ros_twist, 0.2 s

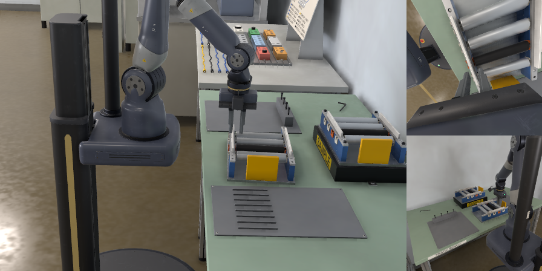R 347 -110 116, 0 0 -100, 100 -10 0, 20. Base. Camera 184 -1636 756, 4 92 -40, 100 -3 4

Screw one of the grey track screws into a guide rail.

twist: {linear: {x: 0.111, y: 0.168, z: 0.033}, angular: {x: 0.01, y: -0.01, z: -0.39}}
gripper: {position: 0.020}
cmd_vel: {linear: {x: 0.000, y: 0.000}, angular: {z: 0.00}}
